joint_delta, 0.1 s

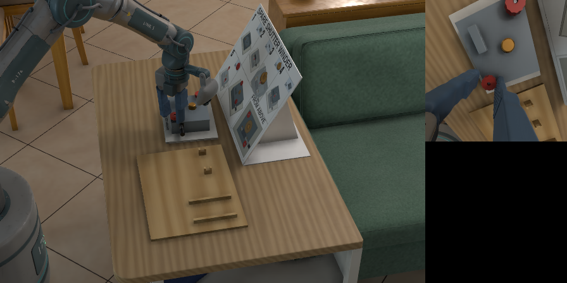R joints -35 47 85 0 48 164, 547 360 63, 0 0 -100, 78 -63 0, 34. Torso joints 244. Base. Camera 442 -1267 1239, 10 78 -61, 99 -13 -2

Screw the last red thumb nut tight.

R502503493508502370507 B500500500
